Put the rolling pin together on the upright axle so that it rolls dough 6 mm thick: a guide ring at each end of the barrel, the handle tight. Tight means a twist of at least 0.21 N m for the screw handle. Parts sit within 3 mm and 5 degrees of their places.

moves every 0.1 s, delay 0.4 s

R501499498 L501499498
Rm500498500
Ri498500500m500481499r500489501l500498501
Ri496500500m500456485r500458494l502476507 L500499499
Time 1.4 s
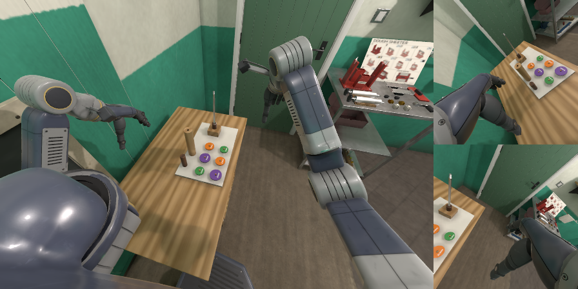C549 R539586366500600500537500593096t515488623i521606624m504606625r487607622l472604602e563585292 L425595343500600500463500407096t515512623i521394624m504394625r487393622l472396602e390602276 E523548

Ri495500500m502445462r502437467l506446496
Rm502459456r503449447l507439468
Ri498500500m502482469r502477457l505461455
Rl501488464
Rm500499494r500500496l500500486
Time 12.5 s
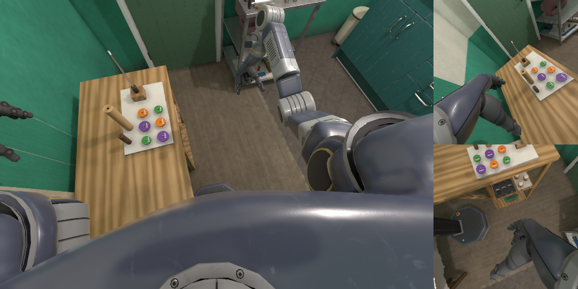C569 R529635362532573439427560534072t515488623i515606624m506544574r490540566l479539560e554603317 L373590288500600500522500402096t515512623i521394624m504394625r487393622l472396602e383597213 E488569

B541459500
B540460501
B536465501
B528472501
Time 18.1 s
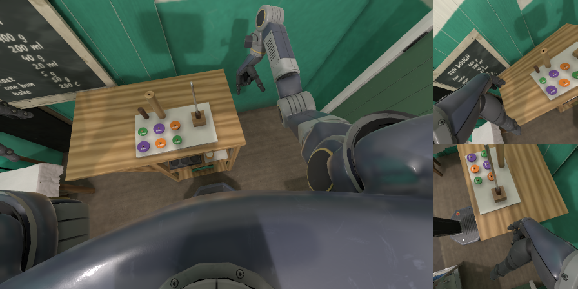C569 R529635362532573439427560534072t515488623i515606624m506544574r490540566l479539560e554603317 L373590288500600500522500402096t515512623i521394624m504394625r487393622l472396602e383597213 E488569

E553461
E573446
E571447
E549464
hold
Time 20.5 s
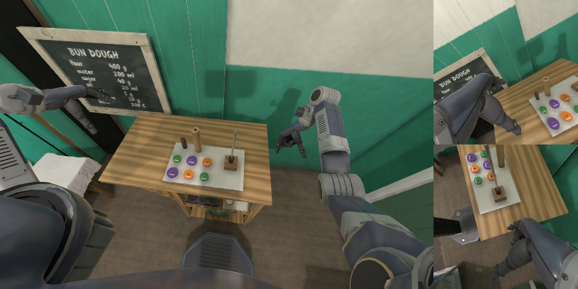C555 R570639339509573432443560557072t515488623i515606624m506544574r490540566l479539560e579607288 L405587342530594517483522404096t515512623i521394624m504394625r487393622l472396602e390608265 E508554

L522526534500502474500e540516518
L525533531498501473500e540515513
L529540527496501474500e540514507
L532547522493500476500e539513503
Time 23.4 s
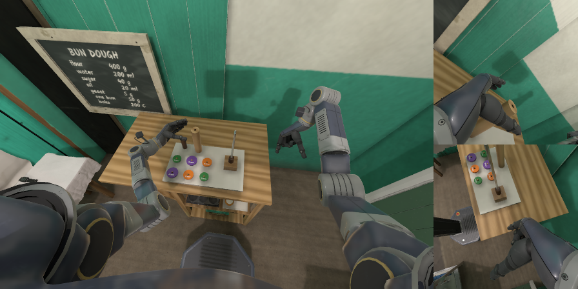C555 R570639339508573432444559557072t515488623i515605624m506544574r490540566l479539560e578607287 L454646376599500514514500401096t515512623i521395624m504394625r487393622l472396602e444630278 E508554

R451513486507507504500t500505500i500495500e483523476 Lt500495500i500501500m500501500r500506500
R451513486507507504500 Lt501482499i500509500m500504500r500505500l500506501
R451513487507507504500t500512500i500489500m500500498r500500498l500500498 Lt500498500i500501500m500501500
R451513487507507504500t500502500i500497500m501500500r500500499l500500499 Lt500485498i500509499m500507499
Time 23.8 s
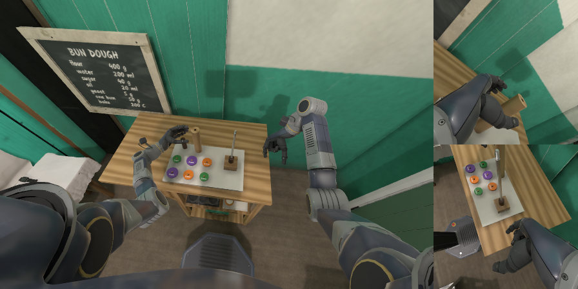C555 R552644335500579439446552567050t515502625i516590625m506544574r490540566l479539560e572617280 L455655376599499515515500401071t515497624i521411626m504410625r488410622l472408608e443629280 E508554

R451513486507507504500i500502500m500500501 Lt499505500i500500499m500503500
R451513487507507505500r500500501l500500501 Lm500502500
R451514489508507505500
R452516495508508504500
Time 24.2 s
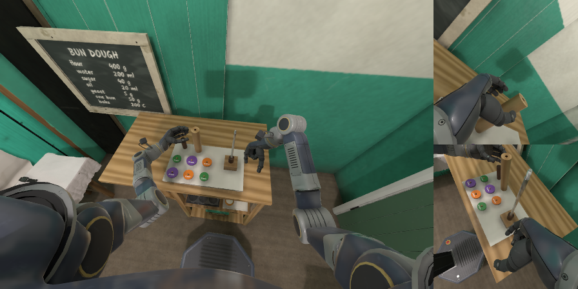C555 R529650330489585448451541577039t515509625i516583626m506544573r490540565l478539559e564626269 L455655376599500515515500401054t516485624i521417626m504415625r488416622l473415610e442628281 E508554

R454519503509509505500
R460523514509509505500 Li500500501
R467525525509509505500
R476525535509508505500
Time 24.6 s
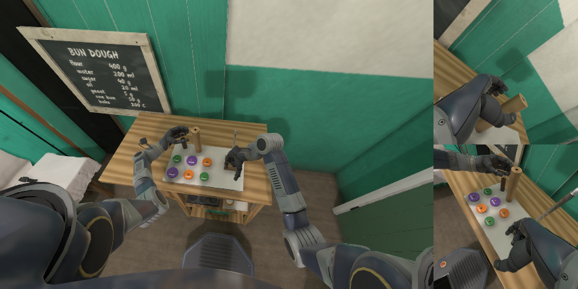C555 R507657325478589460458529586044t515507625i516587625m506544575r490540566l478539559e557632258 L455655376599500515515500401056t515488624i521418625m504417625r488417622l473415609e443628281 E508554

R482525541509508504500
R487524542508508504500
R490522539507507504500 L500499498
R493517531506506503500
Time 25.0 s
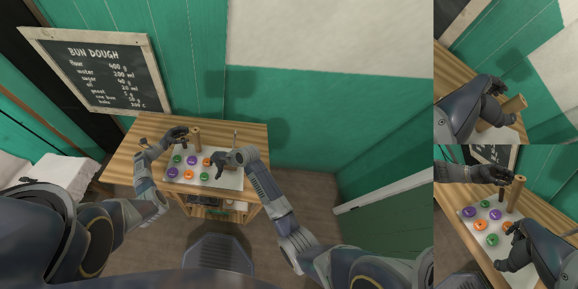C555 R490667334467591474468515594044t515506625i516587625m506544575r490540566l478539560e553633255 L455655377599500515515500401056t515489624i521418626m504417625r488417622l473415609e443628281 E508554

R495511522505504502500
R499505512
hold
hold
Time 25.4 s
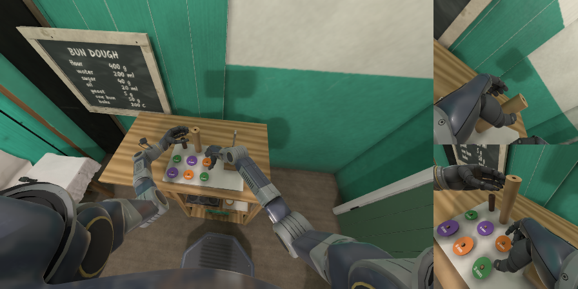C555 R483677351460591487477504597044t515507625i516587625m506544575r490540566l478539560e551630264 L455655376599500515515500401056t515489624i521418626m504417625r488417622l473415609e443628281 E508554

hold
hold
hold
hold
hold
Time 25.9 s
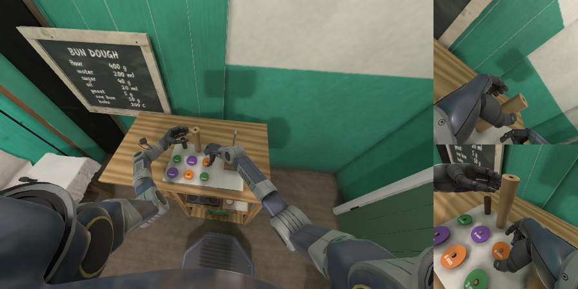C555 R482679356459591491479500598044t515506625i516587625m506544575r490540566l478539560e549628268 L455655376599500515515500401056t515489624i521418626m504417625r488417622l473415609e443628281 E508554

R501499498
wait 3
R500510499
R500521500
R500523499
R500518499t500504500i500496500
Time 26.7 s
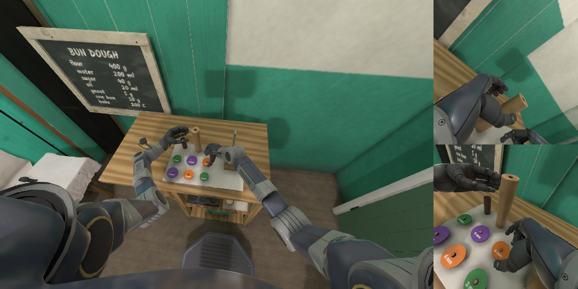C555 R482679356459591491479500598044t515506625i516587625m506544575r490540566l478539560e550628268 L455655376599499515515500401056t515489624i521418626m504417625r488417622l473415609e443628281 E508554

R500510499t500505500i500495500
hold
Rt500504500i500495500
Rt500503500i500495500
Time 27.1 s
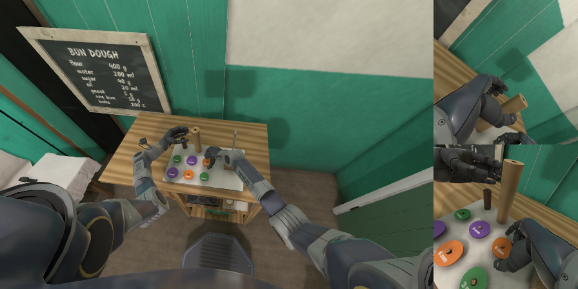C555 R482688356459591491479500598044t515507625i516587625m506544575r490540566l478539560e549628268 L455655376599500515515500401056t515489624i521418626m504417625r488417622l473415609e443628281 E508554

Rt500503500i500495500
Rt500503500i500495500
Rt500504500i500495500
Rt500499500i499500500
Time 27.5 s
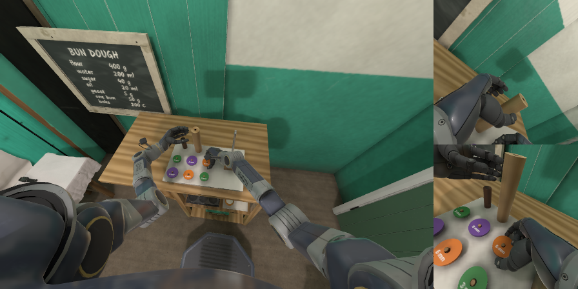C555 R482689356459591491479500598035t515512625i516581625m506544575r490540566l478539560e548628269 L455655376599500515515500401056t515489624i521418626m504417625r488417622l473415609e443628281 E508554

Rt500504499i500495499m500500499r500500499
Rt501510498i501490498m500500497r500500497l501500497
Rt501515498i502486498
Ri501487498m500500497r500500497
R501498499t501515498i501485497m500500497r500500497l501501498
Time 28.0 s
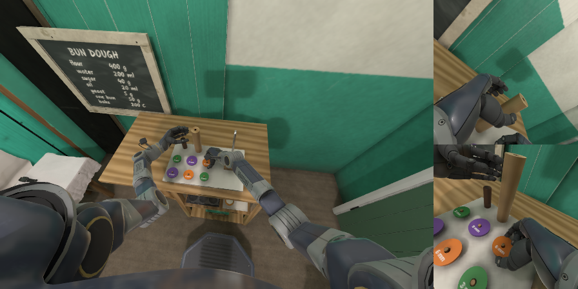C555 R482689356459591491479500598031t515514625i515577626m506544575r490540566l478539560e548628269 L455655376599499515515500401056t515489624i521418626m504417625r488417622l473415609e443628281 E508554

R501488498m500500497l501501498
R501476498m500500497r500500497l501501498
R501465495t500515498m500500497r500500497l500500498
R500458490500500501500
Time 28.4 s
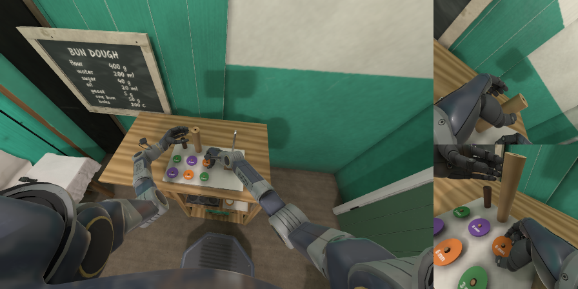C555 R482689356459591491479500598029t515515624i516575625m506544571r490540563l479539557e548628269 L455655376599499515515500401056t515489624i521418626m504417625r488417622l473415609e443628281 E508554

R499454487499499502500i502486498m500500497r500501497l500500498e507502494
R500451486
R500449485499498501500m500500497l500501498
R499449484499498502500
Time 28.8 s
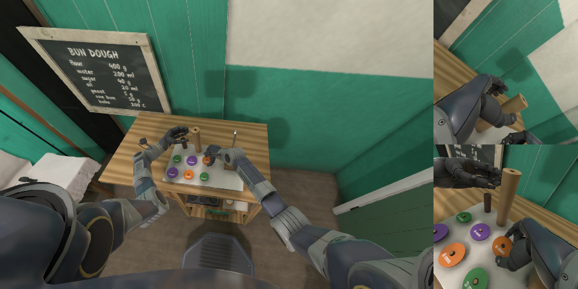C555 R482680355459591491479500598029t515515624i515575625m506544568r490540560l479540554e549629267 L455655376599499515515500401056t515489624i521418626m504417625r488417622l473415609e443628281 E508554

R499448484m500501498r500501499
R499448485500499502500
R499448485499498502500
R501449485499498502500r499501499l500501499
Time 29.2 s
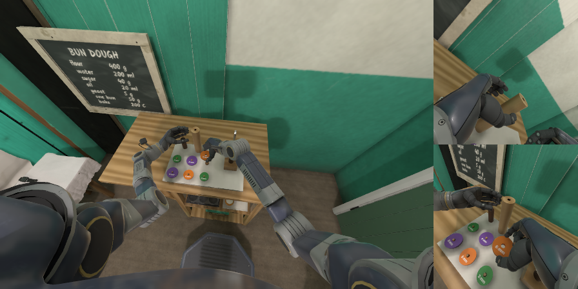C555 R481659350457590490478500598029t515516624i516575625m506544564r490541557l479541552e551630264 L455655376599499514514500401056t515489624i521418626m504417625r488417622l473415609e442628281 E508554

R506449488499498502500
R514451493499498502500
R527461503499498502500
R539473512499498503500
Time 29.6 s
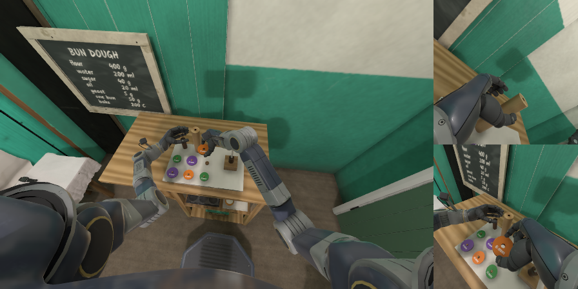C555 R481636343455588489477500597029t515516624i516575625m506545563r490542556l478541551e551629267 L455655376599499515515500401056t515489624i521418626m504417625r488417622l473415609e443628281 E508554

R546486518499498503500
R547495522500498502500
R546499522500498501500e518492508
R541501520500499501500
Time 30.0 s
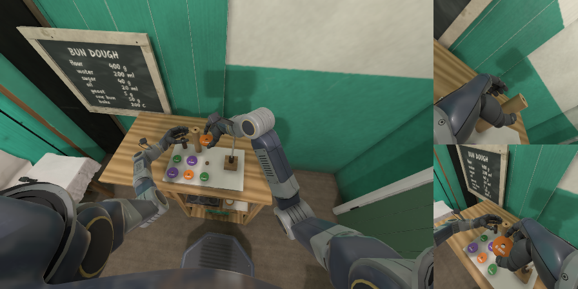C555 R488617341452587488475500597030t515516624i516575625m506545563r490542556l478542550e553625274 L455655376599499515515500401056t515489624i521418626m504417625r488417622l473415609e443628281 E508554

R527507512
R512511505500500501500
R503509501 L500499499501500500500
Rt502515498r500501500
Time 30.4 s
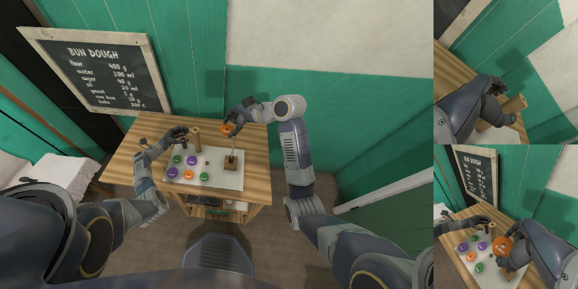C555 R507613350450585485472500596030t515516624i516575625m506545563r490542556l478542550e559622278 L454655376599500515515500401056t515489624i521418626m504417625r488417622l473415609e442628281 E508554

R500500498 L500499499
hold
hold
hold
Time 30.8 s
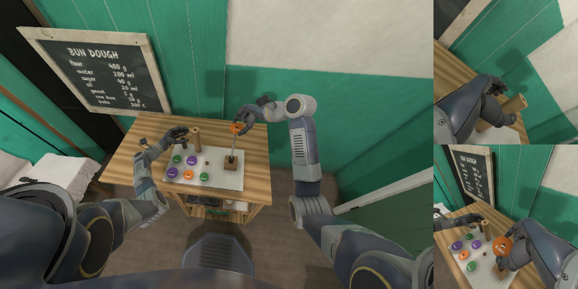C555 R514617354449585485472500596030t514516624i516575625m506545563r490542556l478542550e561622277 L455656376599500514514500401056t515489624i521418626m504417625r488417622l473415609e442628281 E508554

R500501499
R499503499
R499504500
R500505500
R500505499
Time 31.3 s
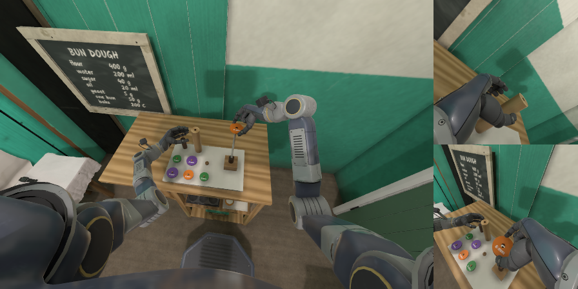C555 R514617354449585485472500596029t515516624i516575625m506545563r490543556l478542550e561622277 L455656376599499515515500401056t515489624i521418626m504417625r488417622l473415609e442628281 E508554

R500505499
R500505499
R501505499
R502504499
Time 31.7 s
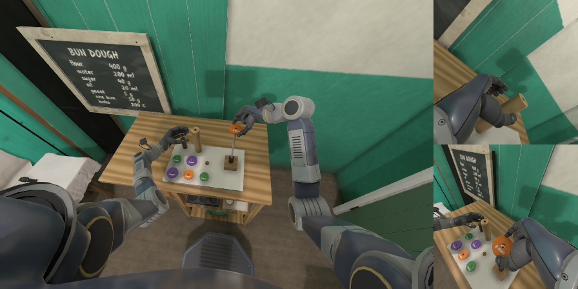C555 R514619355449585485472500596029t515516624i516575625m506545563r490543556l478542550e561622276 L455656376599499515515500401056t515489624i521418626m504417625r488417622l473415609e442628281 E508554

R503504499
R502505499
R501505499
R500505499500500498500
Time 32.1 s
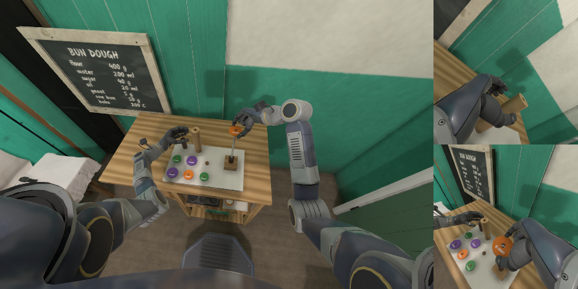C555 R514621355449585485472500596029t515516624i516575625m506545563r490543556l478542550e561623275 L455656376599499515515500401056t515489624i521418626m504417625r488417622l473415609e442628281 E508554

R498504498502500494500
R496502497503500490500
R497501498503500491500
hold
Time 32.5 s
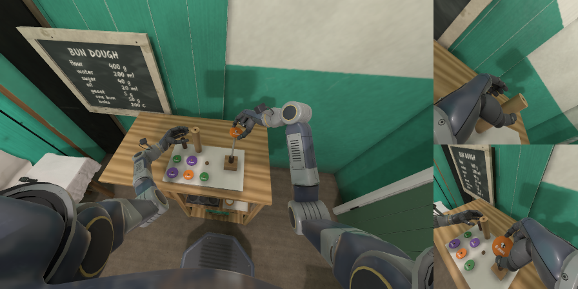C555 R515624355449585485472500596029t515516624i516575625m506545563r490543556l478542550e561624274 L455656376599499515515500401056t515489624i521418626m504417625r488417622l473415609e442628281 E508554

hold
R500501499 L502499499
R500511498 L511500501
R500523498 L521500502
